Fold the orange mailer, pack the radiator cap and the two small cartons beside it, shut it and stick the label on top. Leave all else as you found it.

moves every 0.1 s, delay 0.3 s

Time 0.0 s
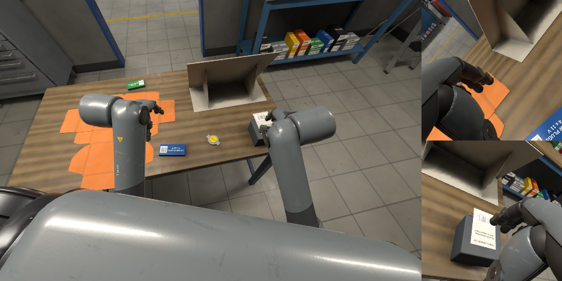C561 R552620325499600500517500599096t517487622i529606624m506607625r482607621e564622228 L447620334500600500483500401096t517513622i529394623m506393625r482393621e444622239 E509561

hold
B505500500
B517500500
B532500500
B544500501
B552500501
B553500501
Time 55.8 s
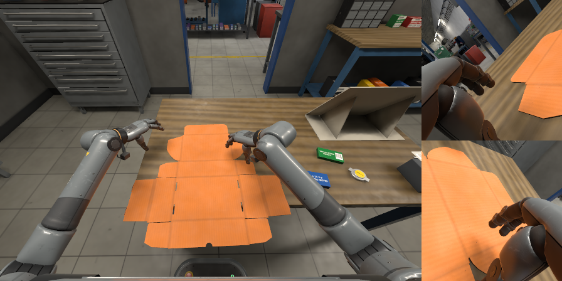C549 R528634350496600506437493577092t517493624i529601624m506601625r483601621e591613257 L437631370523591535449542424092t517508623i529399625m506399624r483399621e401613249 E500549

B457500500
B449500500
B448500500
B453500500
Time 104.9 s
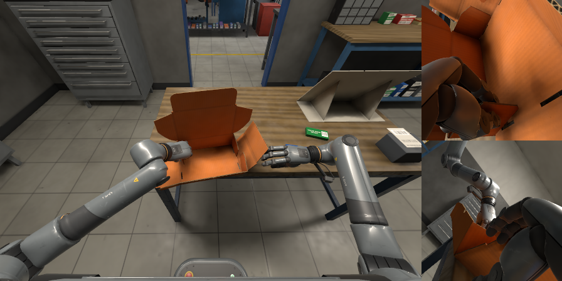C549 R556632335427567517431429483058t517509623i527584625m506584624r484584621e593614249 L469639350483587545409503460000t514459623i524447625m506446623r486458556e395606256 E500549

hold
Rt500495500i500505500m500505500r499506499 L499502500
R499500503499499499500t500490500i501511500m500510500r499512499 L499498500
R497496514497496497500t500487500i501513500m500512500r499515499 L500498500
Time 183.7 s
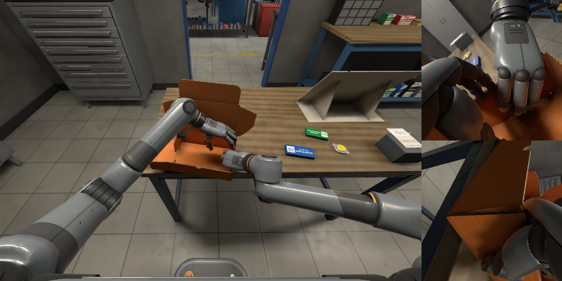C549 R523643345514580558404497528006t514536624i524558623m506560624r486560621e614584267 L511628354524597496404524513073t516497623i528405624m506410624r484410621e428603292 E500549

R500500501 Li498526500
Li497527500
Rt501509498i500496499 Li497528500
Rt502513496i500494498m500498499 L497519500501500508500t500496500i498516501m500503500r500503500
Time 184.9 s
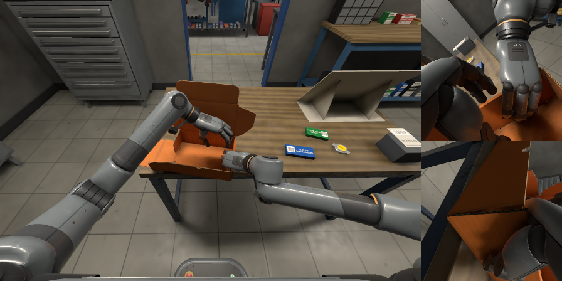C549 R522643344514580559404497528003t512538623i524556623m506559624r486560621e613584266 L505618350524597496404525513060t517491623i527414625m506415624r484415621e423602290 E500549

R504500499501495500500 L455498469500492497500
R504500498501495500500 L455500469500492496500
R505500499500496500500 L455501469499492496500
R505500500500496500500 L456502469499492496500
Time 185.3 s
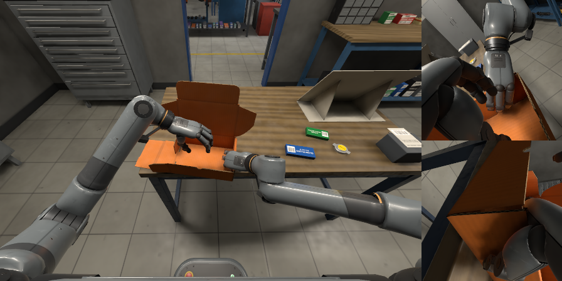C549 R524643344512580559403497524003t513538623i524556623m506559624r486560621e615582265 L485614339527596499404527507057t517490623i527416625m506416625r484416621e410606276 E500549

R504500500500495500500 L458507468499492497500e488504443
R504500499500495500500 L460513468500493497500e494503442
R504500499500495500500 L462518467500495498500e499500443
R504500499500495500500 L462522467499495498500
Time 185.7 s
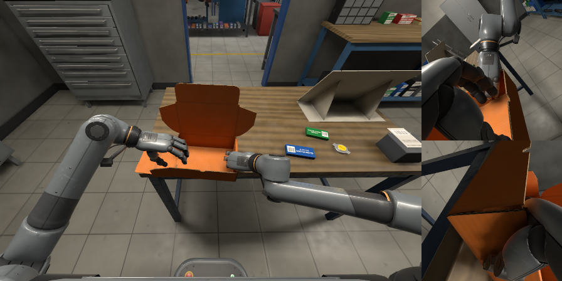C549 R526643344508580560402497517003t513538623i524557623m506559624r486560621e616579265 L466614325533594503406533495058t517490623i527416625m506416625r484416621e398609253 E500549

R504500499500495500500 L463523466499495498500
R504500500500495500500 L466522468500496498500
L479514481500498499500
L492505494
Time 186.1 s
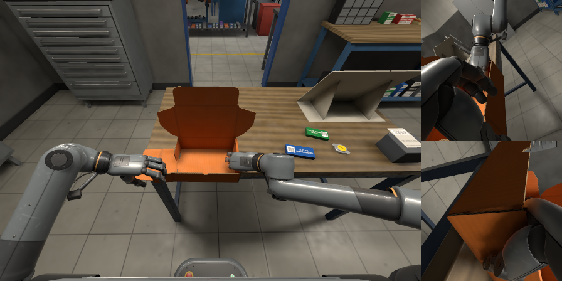C549 R527643343504580560401497510003t513538623i524557623m506559624r486560621e618575265 L449622311536593506408536486058t517490623i527416625m506416625r484416621e397610228 E500549

hold
R501501500 L500501501
R500500500
Rt507530486i499483492m500493497r500495498
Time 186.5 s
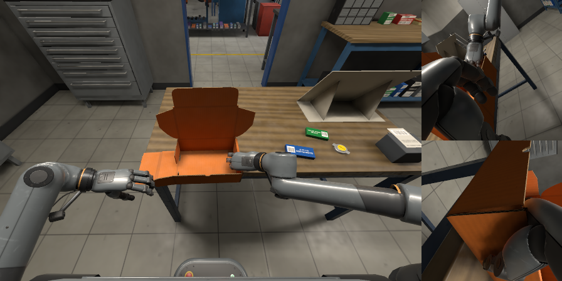C549 R528643343501580560400497506003t512538623i524556623m506559624r486560621e618572266 L442627305537593507409537484058t517490623i527416625m506416625r484416621e399608215 E500549

R500500500t502511497i500494498m500498499r500498499
Rt500499500i500501500m500501500r500501500 L500500500
R501499500t500499500i500501500m500501500r500501500
R500498500t500499500i500502500m500502500r500502500
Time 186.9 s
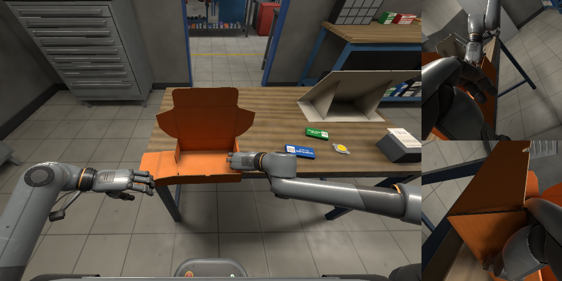C549 R528643343501580560400497506003t513538623i524557623m506559624r486560621e618572266 L442627305537593507409537484058t517490623i527416625m506416625r484416621e399608215 E500549

R495496503496500499500t500499500i500502500m500502500r500502500
R492496505490500498500t500494499i501506500m500506500r500505500
R493496505488499498500t502486499i501513500m500511500r499510500
R496497503488499498500t504480499i502517501m500516501r499511500
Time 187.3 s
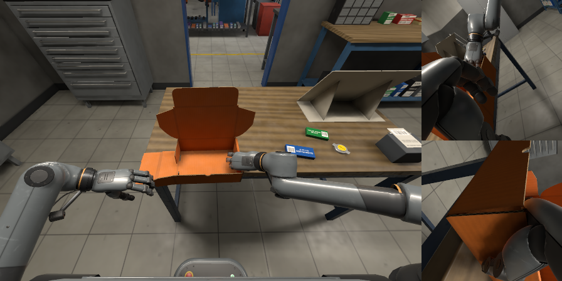C549 R527643343502580559400497507009t513535624i525559624m506561624r486562621e618572266 L442627305537593507409537484058t517490623i527416625m506416625r484416621e399608215 E500549

R498497502488500498500t503481500i502519501m500518501r499513500
R499498502487500497500t502483500i502518500m500518500r499515500
R499498502487500497500t501489501r499514500
R498498503487500498500i500505500m500505500r499508500
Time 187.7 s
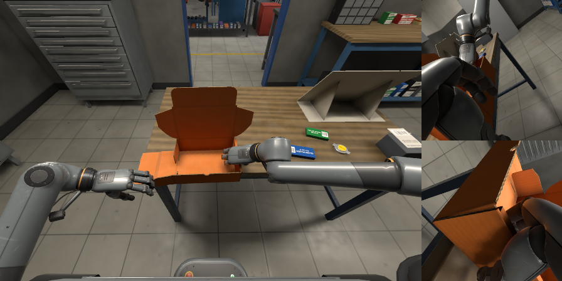C549 R525642345504589545400501506039t515519623i526574625m506575625r485573621e615561277 L442627305537593507409537484058t517490623i527416625m506416625r484416621e399608214 E500549

R498498502487500498500
R498498502488500497500m500499500
R499499501488500497500e486490514
R498499502487500497500
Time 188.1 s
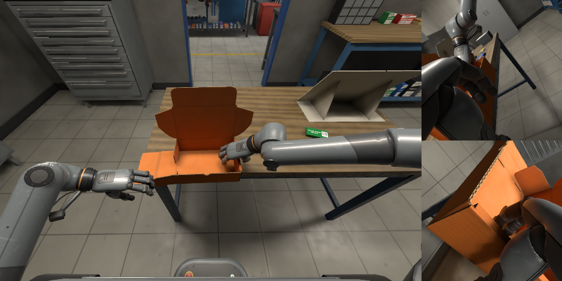C549 R525641345506595530400505505067t517506624i527588624m506589624r484587621e610550286 L442627305537593507409537484058t517490623i527416625m506416625r484416621e399608215 E500549

R498499502487500497500
R498500501488500498500
R499504500493500499500
R499509498
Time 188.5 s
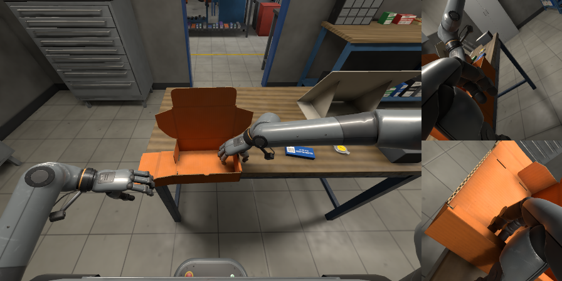C549 R524641346511599509401511503067t517505624i527588625m506588625r484588621e603546293 L442627305537593507409537484058t517490623i527416625m506416625r484416621e399608215 E500549

R500510498
R500508500500500500500
R501508500
R501510500
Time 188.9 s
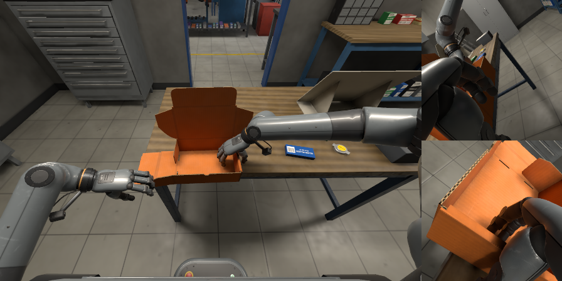C549 R524643345512599501401512502067t517505624i527588625m506588624r484588621e600549296 L442627305537593507409537484058t517490623i527416625m506416625r484416621e399608215 E500549

R502511500
hold
Ri500503501
Ri500504501m500502501
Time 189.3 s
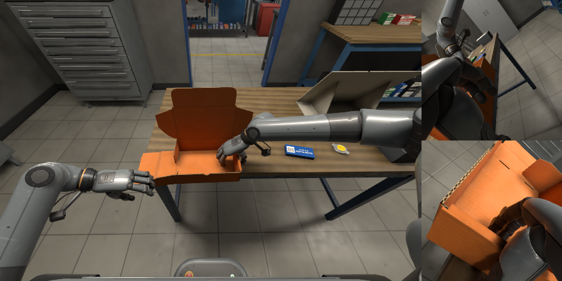C549 R523644346511599501401511501065t517505624i527586625m506587624r484588621e600550297 L442627305537593507409537484058t517490623i527416625m506416625r484416621e399608215 E500549

hold
Ri500505500 Lt500503500i500496500m500498500
Ri501506499m500502500 Lt500509501i501489501m500493501r500496501
Lt500517500i501485501m500485501r499488501
Lt500519498i502483498m500481500r498483500
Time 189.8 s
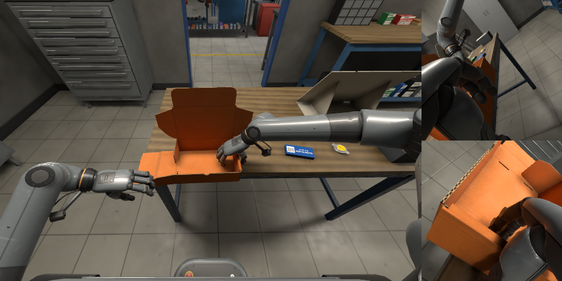C549 R523644346509600501400509501065t517505624i527585625m506587625r484588621e600551296 L442627305537593507409537484058t517490623i527416625m506416625r484416621e399608215 E500549

Ri501506500 Lm500484499r498482499
Ri501507500 Li501495498
Rm500502501
hold
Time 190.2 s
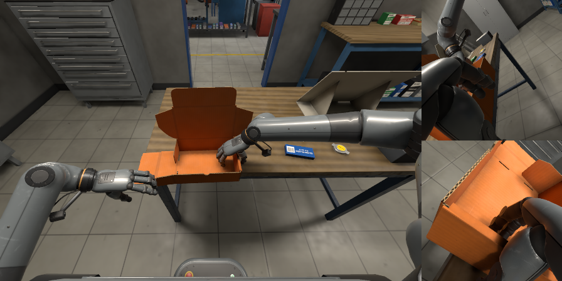C549 R523644346509600501400509501065t517505624i527586624m506588624r484588621e600551296 L442627305537593507409537484089t516506624i529399625m506402626r483405622e399608215 E500549

Ri501507501
Ri501508501
Rm500501501
Rm500501501
Ri501508499
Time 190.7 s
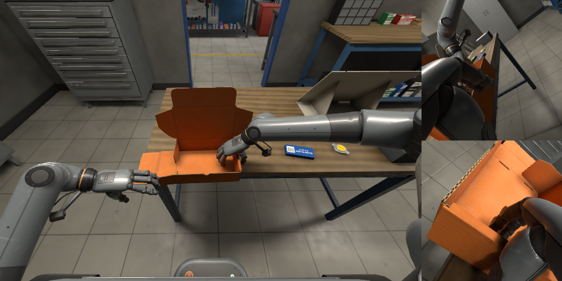C549 R523644346509600501400509501066t517505624i527586624m506588624r484588621e600551296 L442627305537593507409537484096t516513622i529398625m506393625r482393621e399608215 E500549

Ri501509499
hold
Rm500500501
Ri501510499
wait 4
Ri501510498
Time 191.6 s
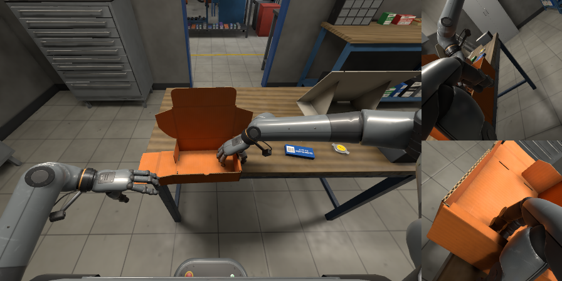C549 R523644346509600501400509501066t517505624i527587625m506589625r484588621e600551296 L442627305537593507409537484096t516513622i529398625m506393625r482393621e399608215 E500549

hold
Rm500500501
Rm500501501
Ri500501500 Lt500491502i500501500m500503500r500503500
R504512500i500500501m500502501 Lt500485502i499506500m500508500r501508500
R504514500i500499501 L501504502499499500500t500483501i499510499m500512500r501512500
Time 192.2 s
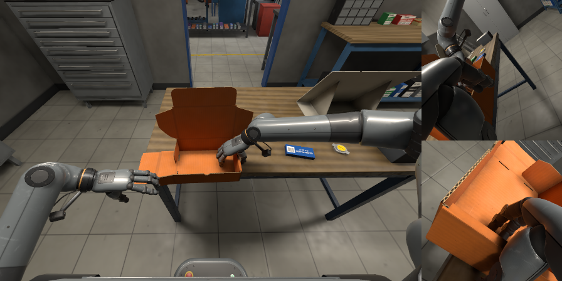C549 R523644346509600501400509501069t517505624i528594624m506587624r484588621e600551296 L442627305537593507409537484096t516513622i529398625m506393625r482393621e399608215 E500549

Ri500497501 L502519500499493503500t500488500m500512500r501512500
Ri500496501m500503501 L502533500498487506500t500496500i499507499m500512500r501512500
R504514500i499495501 L502530507498490506500t500495500i500505500m500511500r501511500
Ri499494502 L500520517499496505500i499506500m500505500r500505500
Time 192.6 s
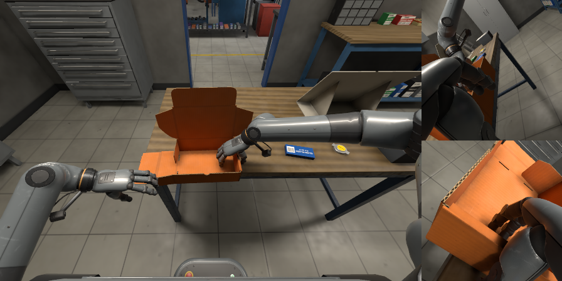C549 R523644346509600502400509501069t517505624i528594624m506587624r484588621e600551296 L442628305537593507409537483079t516499624i528406626m506401625r483401621e399608215 E500549

Ri499493502m500504502 L499512526499500504500t500498500i500501500m500499500r500503500
Ri499492502 L500506530499502503500t501492500i500504500m500501500
R504514501i499491501 L504502530499502503500t501486499i499507500m500504500
R504515501i499491500m500505501 L508500530499500502500t501482498i499510499m500506499
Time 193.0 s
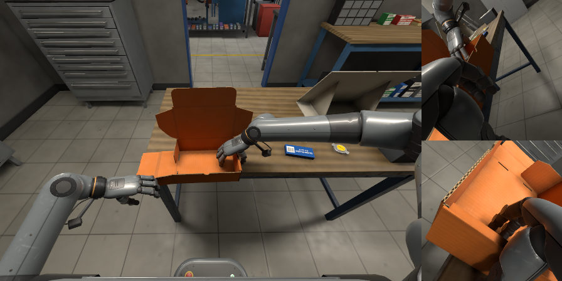C549 R523644346508600501400508501069t517505624i528594624m506587624r484588621e600551297 L442639308528596509409530471061t517492624i527414625m506414625r484415621e401609213 E500549

Ri499490500 L512499529499496502500t500506500i500498500m500502500
Ri499490500m500507501 L515499527499491502500
Ri499489500 L516499525500487501500e510510510
Ri499489500m500509501e494498505 L515499523500484501500m500499500e513511505
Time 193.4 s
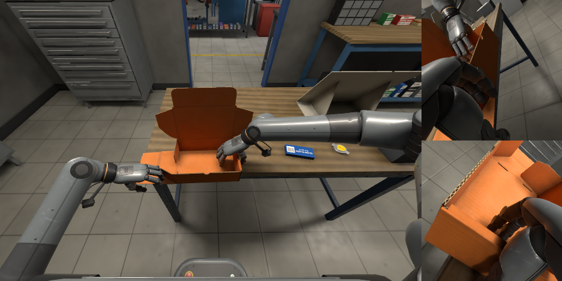C549 R522644346508600501400508501067t517505624i528592625m506585625r484588621e600551297 L444640320525597507407526472043t517479623i526421624m506416624r484416621e399611227 E500549

Ri499488500 L516501518499483502500
R506514500m500510501 L518502513499483503500
Ri499487501m500511501 L523504507497486505500
Ri499487501m500511501 L528505500495490507500
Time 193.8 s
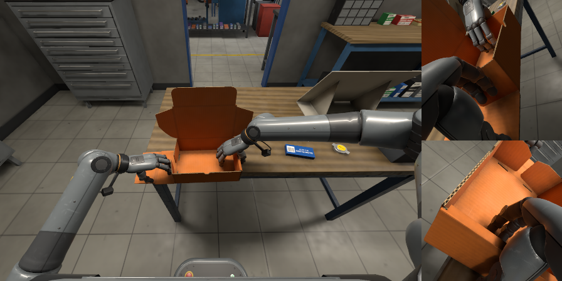C549 R522644346508600501400508501066t517505624i528591624m506585624r484588621e600551297 L450639330521597510414524456057t517490624i527416625m506417625r484416621e403614232 E500549

Rm500511501 L529505494493492509500
Ri499487501 L527504489492494509500
Ri499492501m500505501 L523504483492496509500
Rt500504500i500494500m500499500 L519503481493498508500
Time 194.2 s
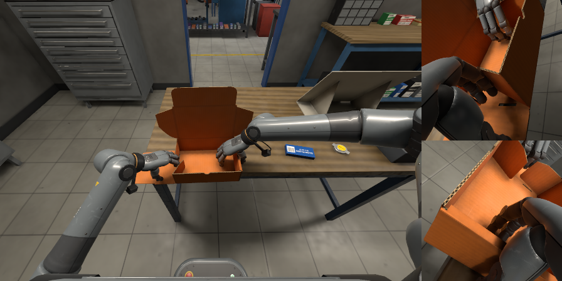C549 R522644346508600501400508501067t517505624i527590624m506587624r484588621e600550297 L459641333512599510424515437058t517490624i527417625m506416624r484416621e408618233 E500549

Rt500509500i499493500m500497500 L511502488
Rt501515500i499490500m500495500 L502501498
R506514501t500507500i499493501r500494500 L490498506502500497500
R507514501t500502499i499492500m500494500r501492500 L480495511506499493500e497498484
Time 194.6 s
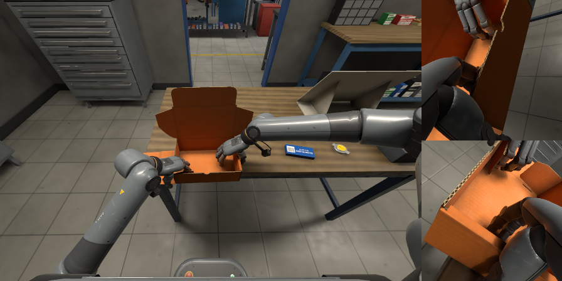C549 R522644346508600501400508501067t517506624i527590625m506589624r484588621e600550297 L469642325499600499428498431058t517490624i527416625m506416624r484416621e412620236 E500549

Rt500500499i499490500m500493500r501491500 L473492509509498491500
Rt500499500i499490500m500496500 L471492504509498491500i500501500
Rm500497500r500496500 L472491499509501491500
Rt500498500i499491501m500499500 L474491498508505491500
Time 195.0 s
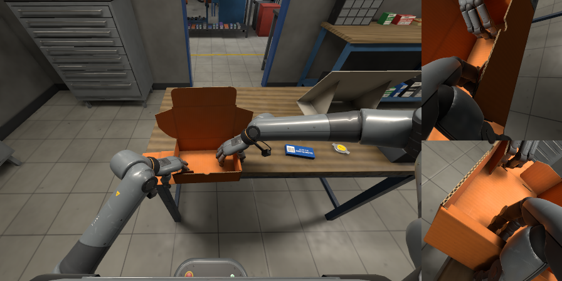C549 R522644346508600501400508501055t517516624i527590624m506585624r484583621e600550297 L465640326503600503428504430059t517490624i527415625m506416624r484416621e411619232 E500549

Ri499492501 L479492502505510494500
Rt500498500 L483494508501515498500
L484495511499518501500
Rm500501500 L484495511499519501500e483493530
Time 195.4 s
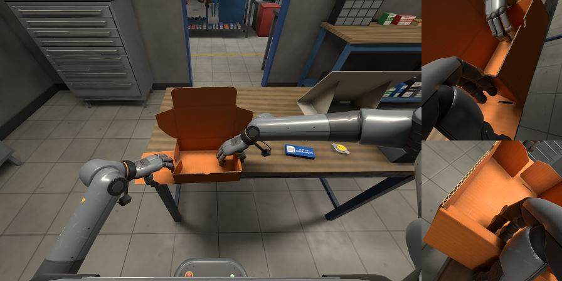C549 R522644346508600501400508501054t517514624i527589624m506580624r485577621e600550297 L453636326517597516429524434058t517491624i527416625m506416624r484416621e407615221 E500549

Rt500499500i499492501 L483496509499518500500
L481497507500516498500
L475501504502512492500
L469507501504507486500
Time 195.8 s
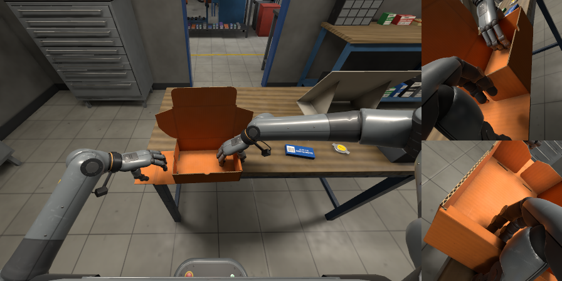C549 R522644346508600501400508501057t517512624i527590624m506580624r485576621e600550297 L446633329522597512415525454058t517491624i527416625m506416624r484416621e399611230 E500549

L467510499505505483500
L467511498505504483500
L470512497504502484500
L475513494504500484500
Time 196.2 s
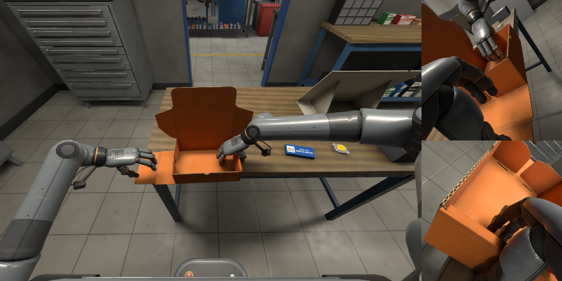C549 R522644346508600501400508501058t517511623i528590624m506581624r485576621e600550297 L435633330535593511411537472058t517491624i527416625m506416624r484416621e396610235 E500549

L483515489505496485500
L489517486505491486500
R506514500 L492517484505489487500
L493517484505489487500
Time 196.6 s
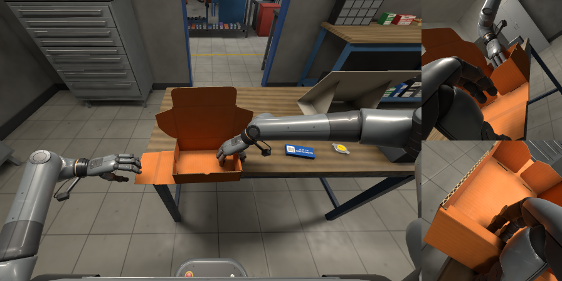C549 R522644346508600501400508501058t517511623i527590624m506581624r485576621e600550297 L424636328555582515421558479058t517491624i527416625m506416624r484416621e399612235 E500549

L493518484505489486500
L494517485505490487500
L497511492503494492500
L500504499
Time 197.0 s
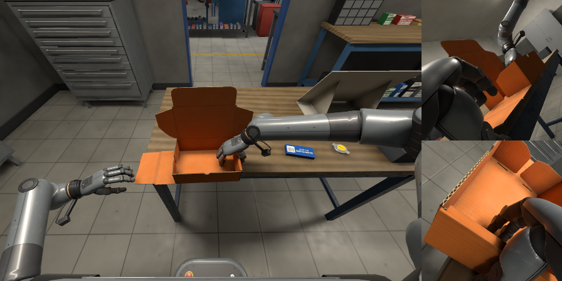C549 R522644346508600501400508501058t517511623i527589624m506581624r485576621e600550297 L419643321570564532441577475058t517491624i527416625m506416624r484416621e407616226 E500549

hold
hold
L501501502
hold
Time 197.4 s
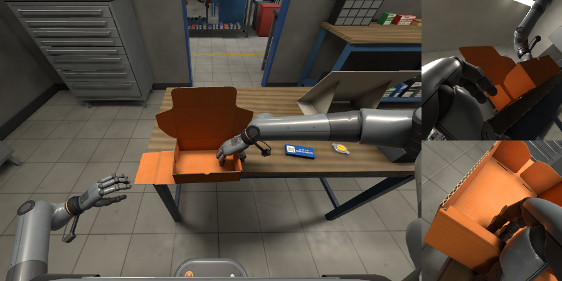C549 R522644346508600501400508501058t517511623i527589624m506581624r485576621e600550297 L417647317574552542454585474058t517491624i527416625m506416624r484416621e413618223 E500549

hold
L501501504
hold
L501501503
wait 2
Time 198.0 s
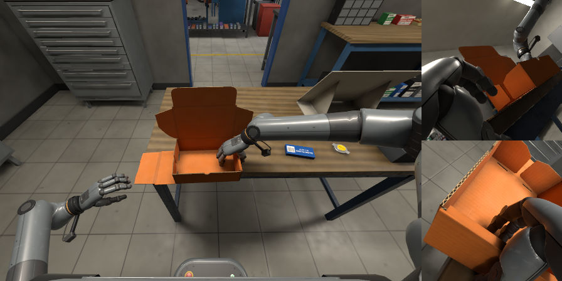C549 R522644346508600501400508501058t517511623i527589624m506581624r485576621e600550297 L417647317574553542454585474058t517491624i527416625m506416624r484416621e413619223 E500549

L503524502504497494500
L506544503507494488500
L513539507506495490500
L517523511503497495500
L519509513501499498500
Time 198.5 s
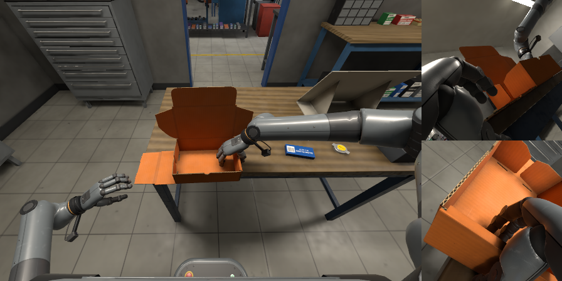C549 R522644346508600501400508501058t517511623i527589624m506581624r485576621e600550297 L417648317574552543455586475058t517491624i527416625m506416624r484416621e414620225 E500549

L519498514
L513485510500501501500
L506473505500502502500
L503468504502507504500
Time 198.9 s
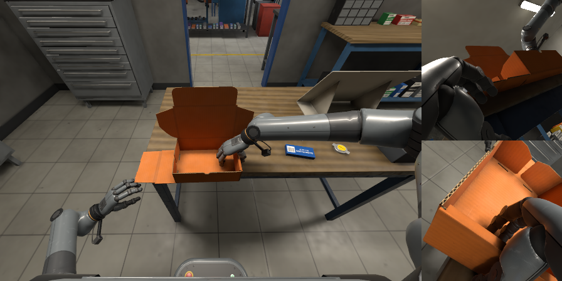C549 R522644346508600501400508502058t517511623i527589624m506581624r485576621e600550297 L424662321578537551469593480058t517491624i527416625m506416624r484416621e420623233 E500549

L503469505505513507500
L503474506505516509500e479493511
L504479506504516511500
L505481506504515511500
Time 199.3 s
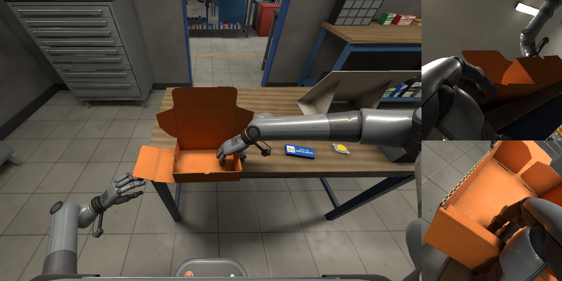C549 R522644346508600501400508502058t517511623i527589624m506581624r485576621e600550297 L428652323579539548465592483058t517491624i527416625m506416624r484416621e420623230 E500549

L506483507504515511500
L506485508504515512500
L506486511503514512500m500499501e480488519
L508486519501507511500e479486516
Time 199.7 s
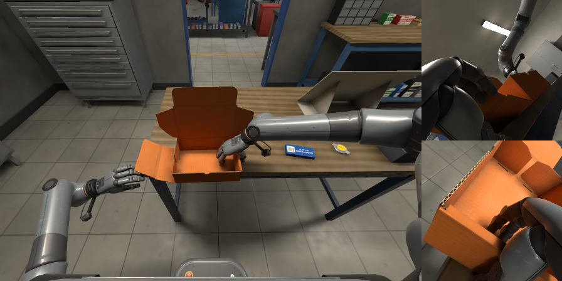C549 R522644346508600501400508502058t517511623i527589624m506581624r485576621e600550297 L430642324581548532449586500058t517491624i527416625m506417624r484416621e412620235 E500549

L510486527499501510500m500498500e486490515
L514485529496498509500e493494517
L517483529493498509500
L520482527490498509500
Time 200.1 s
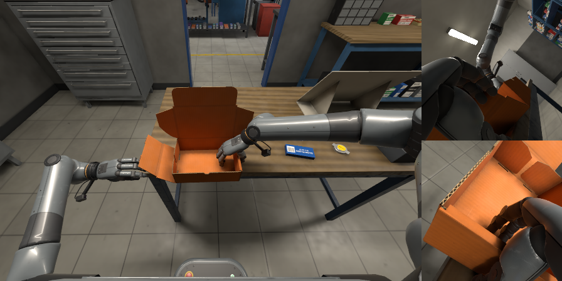C549 R522644346508600501400508502058t517511623i527589624m506581624r485576621e600550297 L432635329577561520436575514058t517491624i527416625m506416625r484416621e404615243 E500549

L523481524488498509500
L527482519487499509500
L528484513488499509500
L519491508493499506500
